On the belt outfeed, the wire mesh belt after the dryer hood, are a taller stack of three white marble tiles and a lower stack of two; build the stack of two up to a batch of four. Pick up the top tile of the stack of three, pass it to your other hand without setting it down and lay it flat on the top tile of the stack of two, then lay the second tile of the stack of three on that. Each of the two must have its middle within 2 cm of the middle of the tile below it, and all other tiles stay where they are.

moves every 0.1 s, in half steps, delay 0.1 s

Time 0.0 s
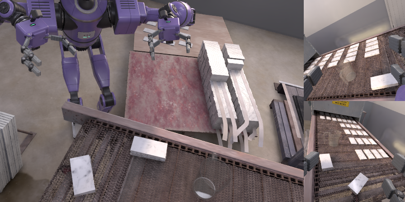C547 R440638411574529440438495422128e315642468 L538641444502515401403524501128e573668572

hold
L501502498499502502500
R501502498500498500500 L501504496500504506500
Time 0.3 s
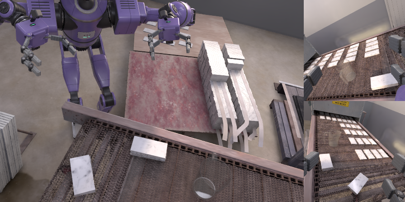C547 R440638411574529440438495422128e315642468 L538641444502515401403524502128e573668572

R501504496498494499500 L500508494501506513500
R499504496496492501500 L499514489499510518500
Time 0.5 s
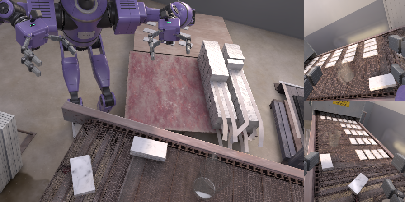C547 R440638410575529441439495421128e315642468 L538641444500515401402521503128e573668572

R500506494494490500500 L498518485499516525500
R502510494492486500497 L501522482503518528500
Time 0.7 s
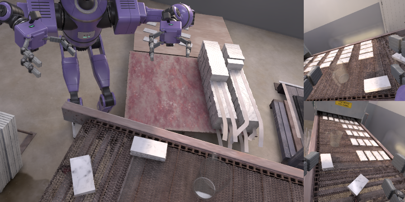C547 R440639410577528443442493419128e314642468 L537643442494514401401513508128e573670572

R500512492490482499500 L500526479504520530500
R499512487489480501495 L498528479504520530500
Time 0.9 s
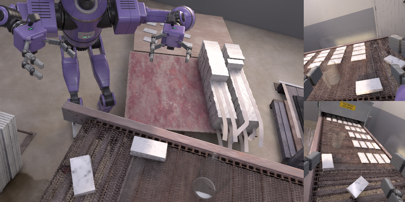C547 R440640409580526447447490416125e313644469 L537646440485514402401501515128e573671573

R501514488489480501500 L500530477506520531500
R501514488489480501495 L503530476508520529500
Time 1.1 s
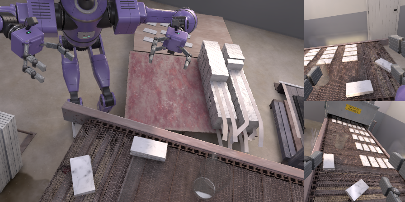C547 R440641408584524452454487412120e313645470 L537649438476514404403489523128e573671573

R499516487487480501500 L501530473508520529500
R498516485487480501495 L499532473511520528500
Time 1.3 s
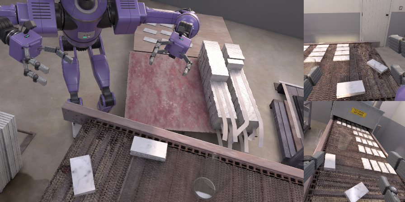C547 R440643407588523458461483410115e313645471 L538652435467514407407477530128e573670572

R498516483487480501500 L499536473513520527500
R498516483487480501496 L500538471515520527500
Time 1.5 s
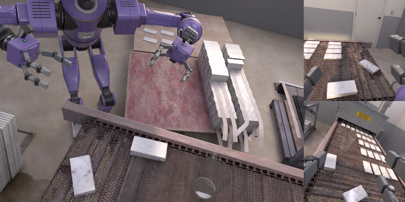C547 R440645405591521464468478408109e313646470 L538656432458514410413466535128e574674567

R498518485487480503500 L500540469520518526500
R498518485487482503496 L501542467523518523496
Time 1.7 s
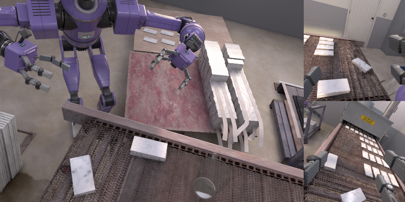C547 R440647403593520470475474407105e313649468 L538660428450514415420455539128e575678562

R498518485487484501500 L499544465523516521500
R498518485487484501500 L502546463526514518494
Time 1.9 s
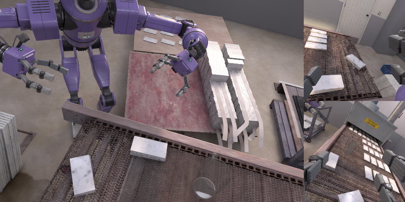C547 R440649401595519475482469407101e314651466 L538665424443517420427444540128e576679556

R499514487489488501500 L502548463531512515500
R499510489491492502500e505502491 L502548461534508513500
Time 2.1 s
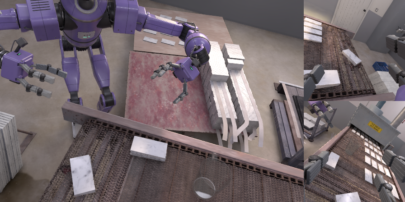C547 R439651399596518480487465407101e315653464 L538670420437521425434435538122e576679550

R498508493494494500500e504496495 L502548463535504510500
R499506496498496501500e504502493 L504548464536500506495
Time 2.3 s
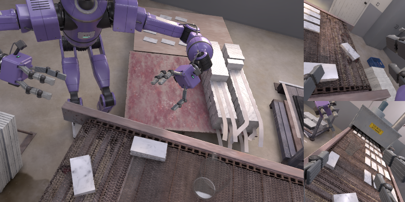C547 R439652398597518482490462408101e315654463 L538676416433527431438427531122e577677543

R499504496e501500498 L504546464537498502500
R501502498500500500500 L503544466535494499500
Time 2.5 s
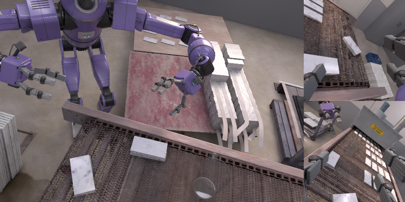C547 R439652398597518483491461408101e316654462 L538681411433535435440423520117e578674536

L502542469536490498500
R499498502 L504538472535488495496
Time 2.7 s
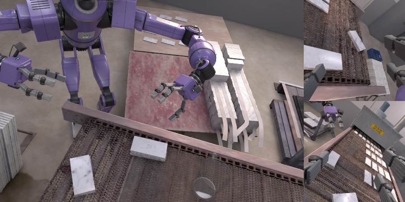C547 R439652398597518483491461408101e316654462 L539686408434544439440421508117e578672530

L503536474533486495500
L503534474533484495500
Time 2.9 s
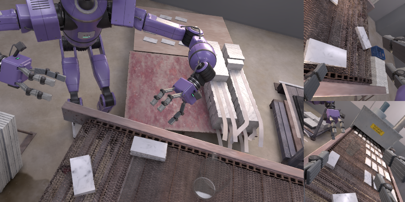C547 R439652398597518483491461408101e316654462 L539690405438553442438422494113e577670525

L503530476533482493497
L502528478531482492495
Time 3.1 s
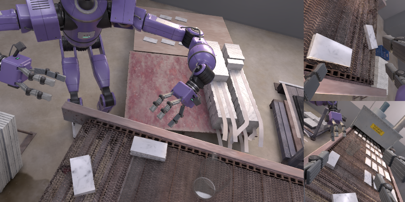C547 R439652398597518483491461408101e316654462 L539694402442562446437424480111e576669520

L501526480529482492500
L503526482530480490500
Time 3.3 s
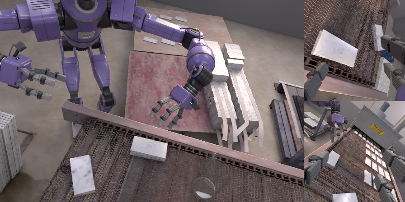C547 R439652398597518483491461408101e316654462 L539697399448569450437429467108e575667515

L503524482528478489500
L503522482525478490496
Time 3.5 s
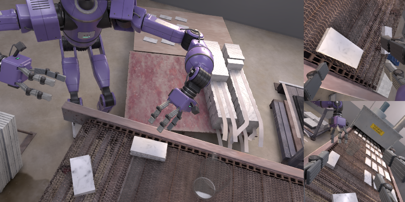C547 R439652398597518483491461408101e316654462 L540700397455577455438437454108e574666509

L502520484525476490500
L502520486526476489500
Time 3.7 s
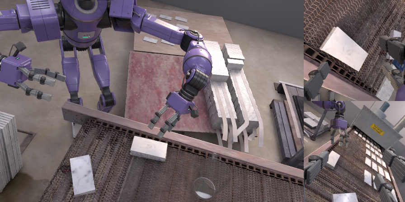C547 R439652398597518483491461408101e316654462 L540703395461583459440444443104e572665505

L502520486526476489497
L502518486526476489500
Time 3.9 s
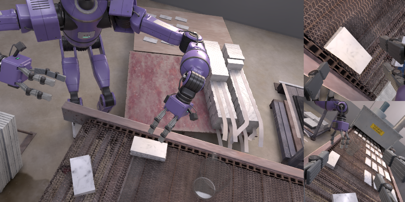C547 R439652398597518483491461408101e316654462 L540705394468588465444453432102e571663500

L501516488524476488500
L501516490524474488500
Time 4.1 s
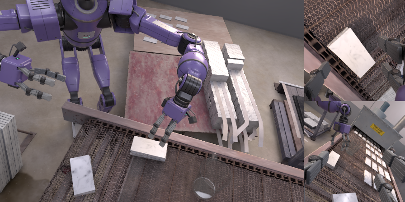C547 R439652398597518483491461408101e316654462 L541707392475593471449462423101e568662494

L503516490522474487500
L503514490522474487500
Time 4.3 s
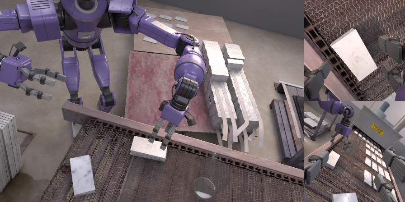C547 R439652398597518483491461408101e316654462 L541709391482596478456472415101e565661489

L501514490522474487500
L501514490522474487500
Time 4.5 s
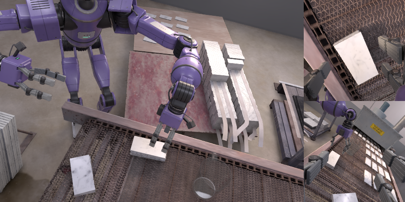C547 R439652398597518483491461408101e316654462 L541710390488598485464482409101e561660484

L500512492520476489500
L502508494515480490500
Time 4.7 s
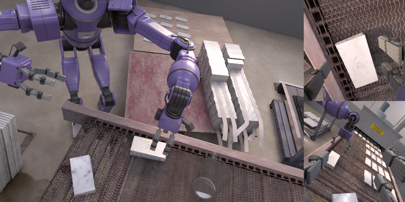C547 R439652398597518483491461408101e316654462 L541712389494600493473491404101e557660478

L501506496511486491500
L499502498506492493500
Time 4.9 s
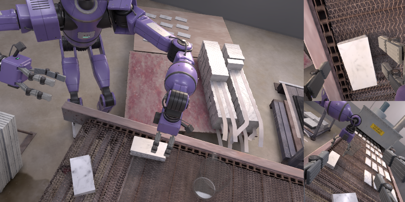C547 R439652398597518483491461408101e316654462 L541713388498600498480497402101e554659474

L500502500503496497500
hold
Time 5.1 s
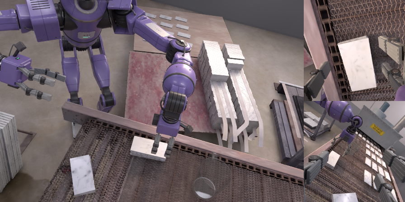C547 R439652398597518483491461408101e316654462 L541713388500600500482500402101e552659472

hold
L501504498500500500500
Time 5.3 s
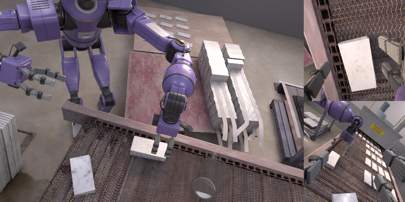C547 R439652398597518483491461408101e316654462 L541713388500600500482500402101e552659472

L501518496
L502534494
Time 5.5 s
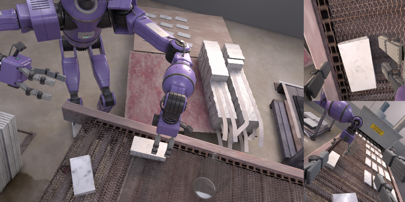C547 R439652398597518483491461408101e316654462 L541714388500600500483500402101e551659472

L501542496
L501542498
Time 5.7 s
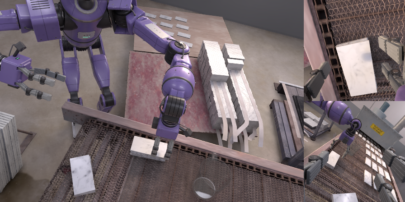C547 R439652398597518483491461408101e316654462 L542718387500600500482500402101e551661471

L500530500
L500518500
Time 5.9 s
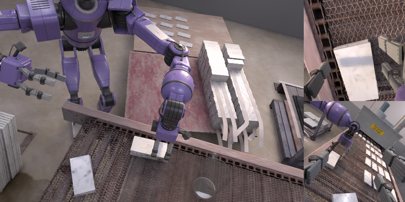C547 R439652398597518483491461408101e316654462 L542722387500600500482500402101e551663471

L500508500
hold
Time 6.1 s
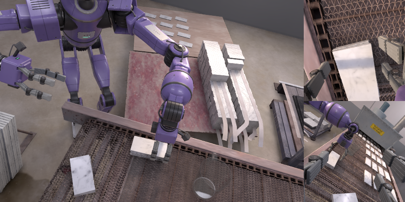C547 R439652398597518483491461408101e316654462 L542724387500600500482500402101e551664471

L500500500500500500461
hold
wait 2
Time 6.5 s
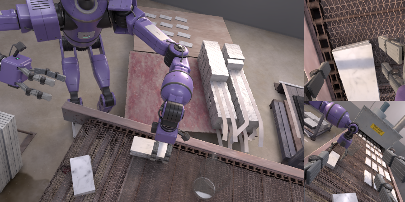C547 R439652398597518483491461408101e316654462 L542724387500600500482500402101e551664471

hold
hold
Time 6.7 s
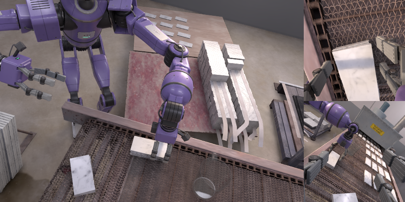C547 R439652398597518483491461408101e316654462 L542724387500600500482500402086e551664471

hold
hold
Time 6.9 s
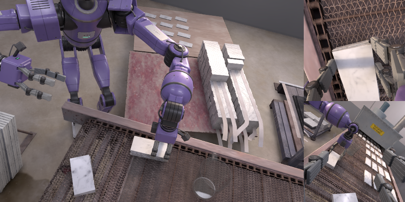C547 R439652398597518483491461408101e316654462 L542724387500600500482500402076e551664471

hold
hold
R499504496498496499500 L500488500
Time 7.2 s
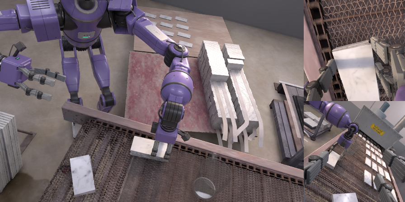C547 R439652398597518483491461408101e316654462 L542724387500600500482500402076e551664471

R498510491494494500500 L499476498
R497518482489490503500 L490454493496500501500
